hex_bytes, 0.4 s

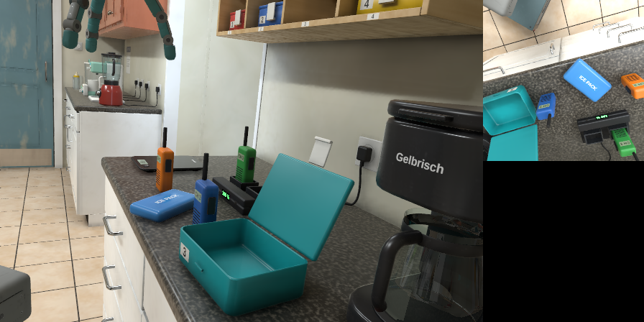R -243 -27 734, 0 100 0, 32 0 95, 184, tips 0 -106 179, 91 53 179, -91 53 179. Camera 330, 2 23 97, 100 -10 0

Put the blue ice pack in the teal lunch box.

7C585788F8007FF97116D80089A8007807B38008807B3800
